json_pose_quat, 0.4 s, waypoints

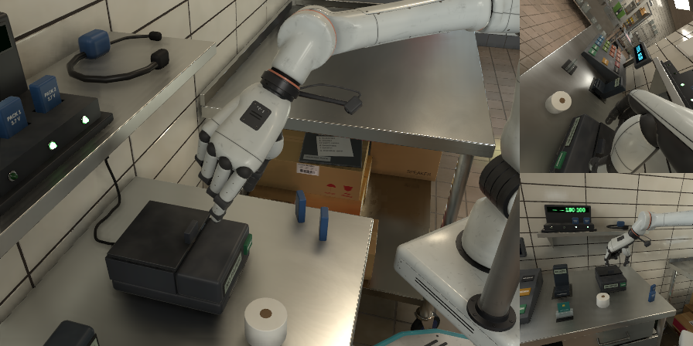R 194 582 1110, 29 15 -94, -52 86 -2, 52, tips 21 15 177, 21 115 178, 9 62 105, -14 57 94, -30 55 85. Camera -429 867 1615, 73 -39 -55, -47 -88 0
{"arm": {"position": [0.194, 0.582, 1.110], "rotation": [0.165, -0.265, 0.949, 0.035], "gripper": 0.052, "thumb": [0.021, 0.015, 0.177], "index": [0.021, 0.115, 0.178], "middle": [0.009, 0.062, 0.105], "ring": [-0.014, 0.057, 0.094], "little": [-0.030, 0.055, 0.085]}}

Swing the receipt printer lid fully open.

{"arm": {"position": [0.203, 0.608, 1.098], "rotation": [0.258, -0.356, 0.892, 0.106], "gripper": 0.039, "thumb": [0.022, 0.026, 0.176], "index": [0.022, 0.102, 0.177], "middle": [0.009, 0.062, 0.102], "ring": [-0.014, 0.057, 0.091], "little": [-0.029, 0.055, 0.082]}}
